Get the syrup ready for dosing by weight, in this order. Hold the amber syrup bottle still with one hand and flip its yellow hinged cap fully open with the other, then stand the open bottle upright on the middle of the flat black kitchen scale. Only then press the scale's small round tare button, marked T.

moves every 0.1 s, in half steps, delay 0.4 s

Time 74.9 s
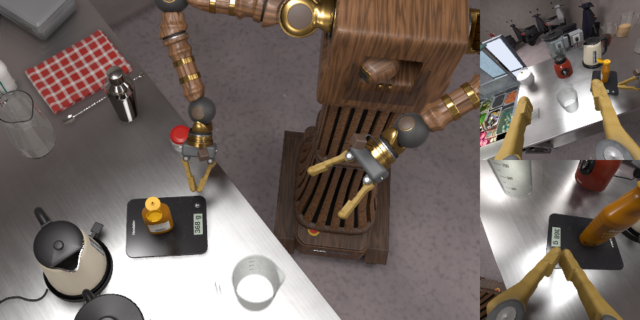C564 R468891412491567426401500512000e455811517 L541805376422543454451505587100e647752439

R501536503
R499532506
R501524507
R499518506
hold
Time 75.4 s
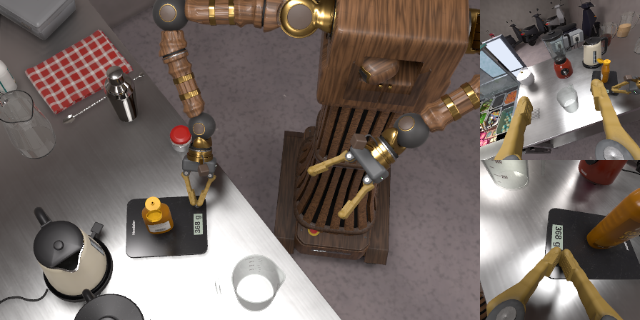C564 R467901408491567426401500512000e455818511 L541805376422543454451505587100e647752439

R499510506
hold
hold
R499512506
R499514506
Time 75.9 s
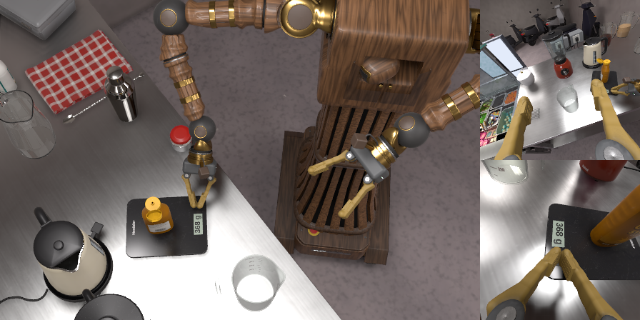C564 R468903408491567426401500512000e455819509 L541805376422543454451505587100e647752439

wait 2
R499506506
R499494506
R500472509
R501446516500500500540
R503420533498500499540
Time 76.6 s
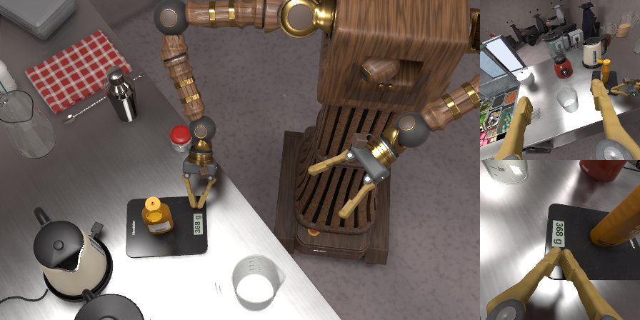C564 R468903408491567426401500512000e455819509 L542805376422543454451505587100e647752439

R509406552498500499540
R509404565498500499540e509446552
R510410568499500502540e511444548
R506428557499500502540
R506448541499500502533
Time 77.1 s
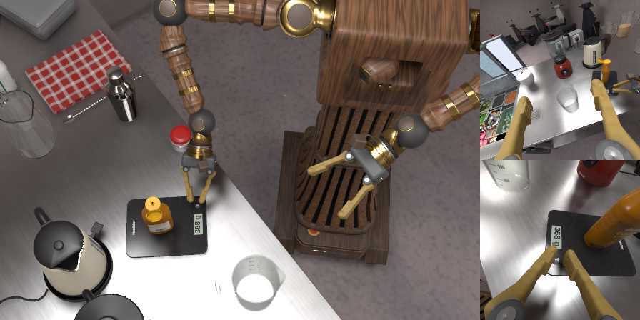C564 R468892412491567426401500512032e455812517 L541805376422543454451505587100e647752439

R503470524
hold
hold
hold
hold
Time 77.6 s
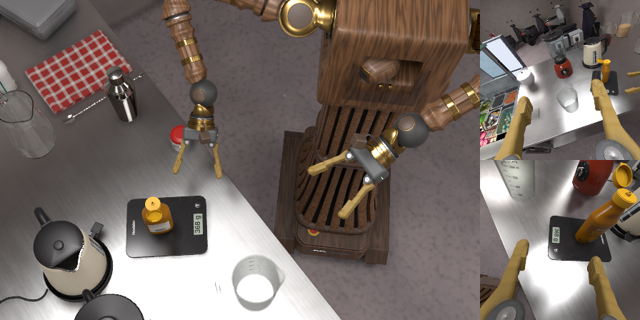C564 R469878422491567426401500513100e459800529 L541805376422543454451505587100e647752439

hold
hold
hold
hold
hold
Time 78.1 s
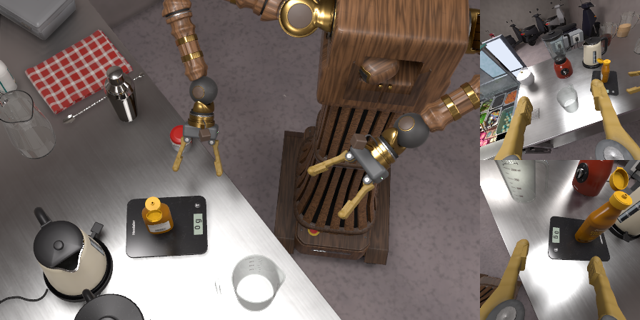C564 R469877422491567426401500512100e459800529 L541805376422543454451505587100e647752439

hold
hold
hold
hold
hold
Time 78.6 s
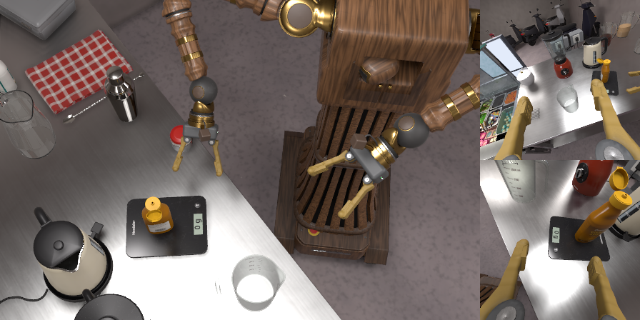C564 R469877422491567426401500512100e459800529 L541805376422543454451505587100e647752439

done
